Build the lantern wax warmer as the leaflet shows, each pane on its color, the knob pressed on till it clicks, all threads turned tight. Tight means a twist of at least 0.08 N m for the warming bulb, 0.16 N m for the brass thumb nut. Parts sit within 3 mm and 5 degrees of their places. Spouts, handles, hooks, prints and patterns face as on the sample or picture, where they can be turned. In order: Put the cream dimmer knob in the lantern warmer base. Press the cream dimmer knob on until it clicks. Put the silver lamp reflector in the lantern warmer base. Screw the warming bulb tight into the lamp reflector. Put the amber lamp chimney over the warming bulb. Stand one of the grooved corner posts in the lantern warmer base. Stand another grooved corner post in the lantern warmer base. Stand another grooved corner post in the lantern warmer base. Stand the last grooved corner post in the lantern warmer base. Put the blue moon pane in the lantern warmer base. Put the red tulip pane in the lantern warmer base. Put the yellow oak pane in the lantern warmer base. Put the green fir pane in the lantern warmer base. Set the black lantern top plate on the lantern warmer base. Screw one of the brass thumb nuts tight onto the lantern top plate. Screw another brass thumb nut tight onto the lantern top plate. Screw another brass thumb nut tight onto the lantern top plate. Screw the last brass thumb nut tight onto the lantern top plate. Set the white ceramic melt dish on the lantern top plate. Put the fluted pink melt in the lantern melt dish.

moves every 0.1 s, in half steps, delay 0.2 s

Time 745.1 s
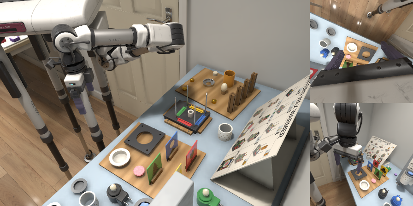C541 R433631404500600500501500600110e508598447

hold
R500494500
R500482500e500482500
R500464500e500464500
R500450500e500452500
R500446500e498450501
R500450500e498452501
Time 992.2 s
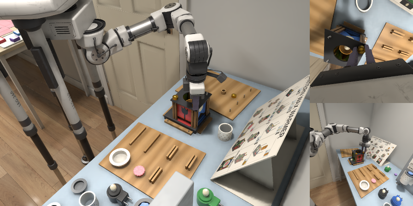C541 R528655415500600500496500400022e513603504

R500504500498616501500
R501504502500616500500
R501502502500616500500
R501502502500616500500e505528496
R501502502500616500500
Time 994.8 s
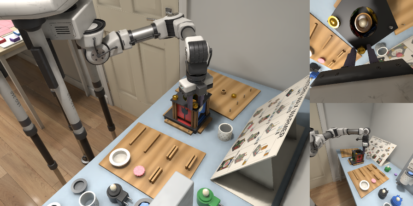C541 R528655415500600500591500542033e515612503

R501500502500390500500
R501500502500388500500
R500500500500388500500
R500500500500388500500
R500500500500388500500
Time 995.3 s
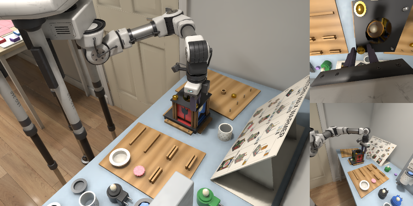C541 R528655415500600500535500594033e515609504

R500500500500388500500
R500500500500388500500
R500500500500388500500
R500500500500388500500e497486500
R500500500500388500500
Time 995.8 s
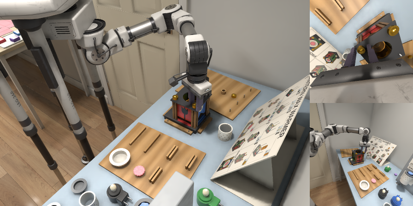C541 R528655415500600500441500581033e514604504

R499500498500388500500
R500500500500388500500
R500500500500388500500
R500500500500388500500
R500500500500388500500
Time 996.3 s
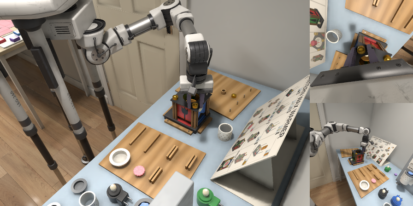C541 R528655415500600501400500505033e513599504

R500500500502388499500
R500500500502388499500
R500500500500388500500e500500500
R500500500500388500500e502508503
R500500500500388500500
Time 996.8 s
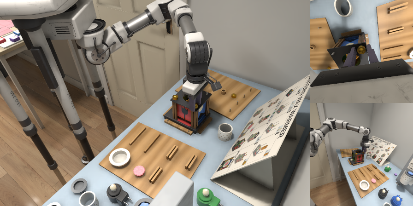C541 R528655415500600501441501419033e510591503

R500500500502388499500e500502500
R500500500502388499500e501506502
R500502500500388500500
R500500500500394500500e501502502
R498498501500430500500e505518504
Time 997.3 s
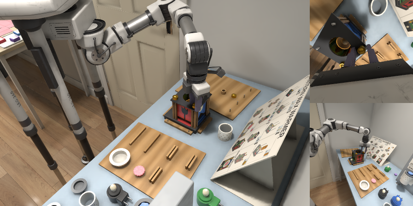C541 R528655415500600501544501410033e511592504

R500500500
hold
R500500500502500499467
R500500500
hold
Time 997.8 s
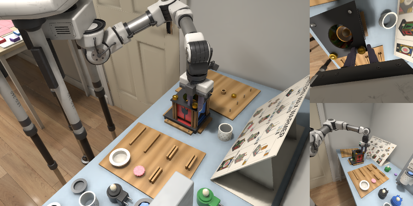C541 R528655415500600500576500435033e511593504

hold
hold
hold
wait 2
R500500500498544501500
R500500500498588501500
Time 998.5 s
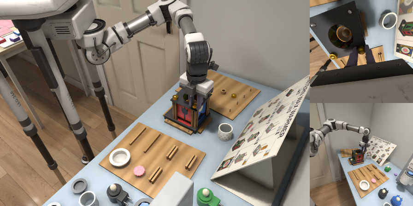C541 R528655415500600501576500435022e511593504

R500500500498612501500
R500500500500612500500
R500498500500612500500
R498498501498612501500
R498498501498612501500
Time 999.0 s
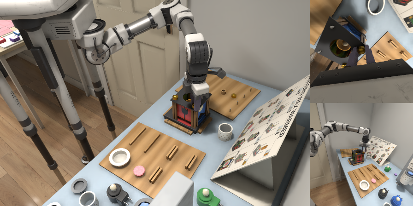C541 R528655415500600501518501402022e512598504

R498498501498612501500e506528501
R498498501500612500500
R498498501500612500500
R500498503500612500500
R500498503500614500500
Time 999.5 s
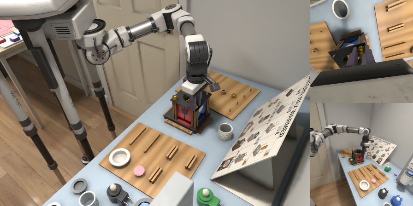C541 R528655415500600500428501431022e514604504

R501498502501614502500
R501498502501612502500
R501498502500612500500
R501498502500612500500e503520498
R501498502500612500500e500500500
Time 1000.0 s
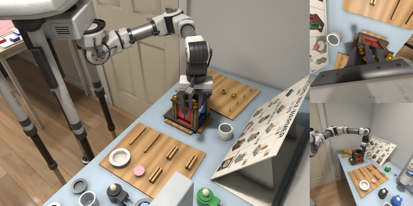C541 R528655415500600501403500523022e515608504

R501498502500612500500e498488501
R501498502501612502500
R501498502501612502500
R501498502500612500500
R501498502500612500500
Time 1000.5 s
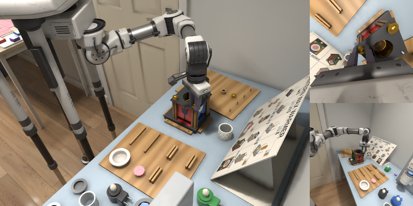C541 R528655415500600500466500594022e515610504

R501498502500612500500e497484502
R501498502500612500500e497480502
R501498502500612500500
R501498502500604500511
R500498500500568500500
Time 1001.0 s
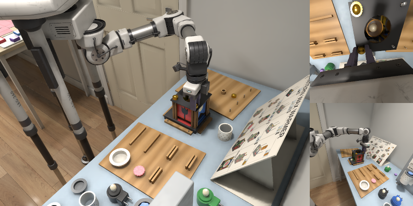C541 R528655415500600500552500586022e515609504

R500498500500528500500
hold
hold
hold
R500500500
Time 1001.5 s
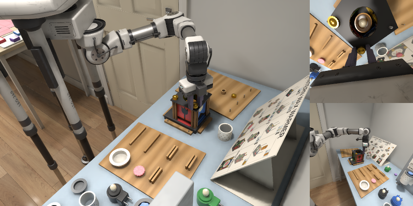C541 R528655415500600500591499542027e515611504

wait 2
R500500500500456500500
R500500500500412500500
R500500500500390500500
R500500500500388500500
R500500500500388500500
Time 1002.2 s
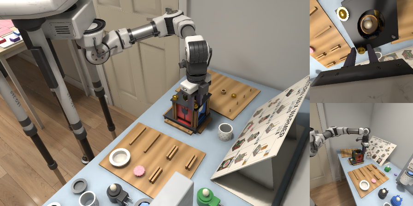C541 R528655415500600500568499573033e515610504

R500500500500388500500
R500500500500388500500
R500500500500388500500
R500500500500388500500
R500500500500388500500
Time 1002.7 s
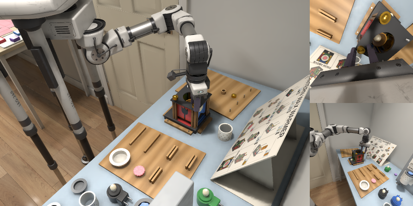C541 R528655415500600501486499599033e514604504

R500500500500388500500
R500500500500388500500
R500500500500388500500
R500500500500388500500
R500500500500388500500
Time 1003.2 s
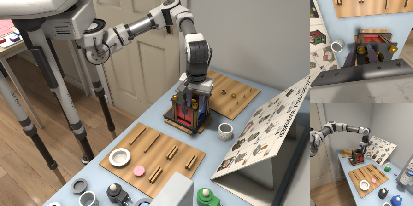C541 R528655415500600500406500534033e512598504

R500500500502388499500
R500500500502388499500
R500498500500388500500e498498501
R500500500500388500500e501508502
R500500500500388500500e501504502
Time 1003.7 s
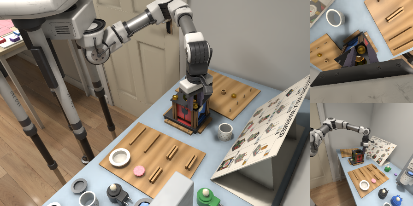C541 R528655415500600501420501440033e510591503

R500500500502388499500e501504502
R500500500502388499500
R500502500500388500500e497494500
R500498500500386500500e501506502
R500500500500388500500
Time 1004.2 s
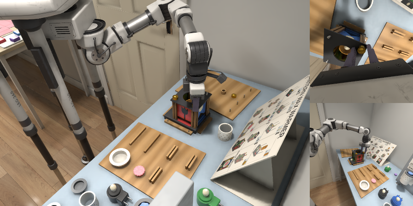C541 R528655415500600501506501400033e510592504

R500500500502394499500e496486498
R500500500502432499500
R500500500500472500500
hold
R500500500500500500467
